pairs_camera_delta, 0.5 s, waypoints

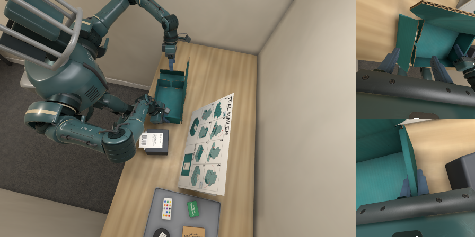R -59 9 915, 46 40 79, -10 91 -40, 9. L -32 -294 902, 2 66 75, -9 75 -65, 70. Base. Camera 1655, 4 -40 -92

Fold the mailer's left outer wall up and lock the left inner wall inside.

R: position x=+0 y=+0 z=+3 rotation rx=+0.2 ry=-0.5 rz=+0.2 grip=-3 | L: position x=+3 y=-17 z=+71 rotation rx=-28.5 ry=-6.3 rz=+4.1 | base forward=-1 left=+0 turn_left=+0.0
